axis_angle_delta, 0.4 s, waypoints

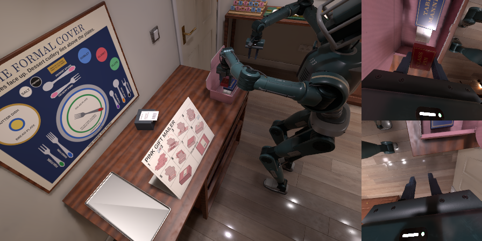R 460 -209 172, 1 0 -100, 99 13 0, 32. L 535 78 140, -1 1 -100, -100 0 1, 49. Base. Camera 182 1040 978, 41 -51 -76, -85 -51 -11

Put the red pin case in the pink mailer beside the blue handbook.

right position: 0.0 0.0 0.0
left position: 0.3 -2.7 -8.2; rotation: -0.28 -0.96 0.00 0.4; gripper: 4.6
base: 0.0 0.0 0.0
